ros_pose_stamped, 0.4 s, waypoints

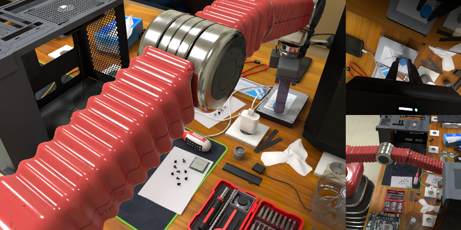R 831 -43 40, 11 0 -99, -96 -26 -10, 29. Camera 94 -209 600, 62 44 -65, 57 -82 -1
pose: {position: {x: 0.8310, y: -0.0427, z: 0.0399}, orientation: {x: -0.794, y: 0.606, z: -0.043, w: 0.031}}
gripper: {position: 0.0286}

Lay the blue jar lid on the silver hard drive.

pose: {position: {x: 0.8310, y: -0.0423, z: 0.0367}, orientation: {x: -0.794, y: 0.606, z: -0.043, w: 0.031}}
gripper: {position: 0.0005}
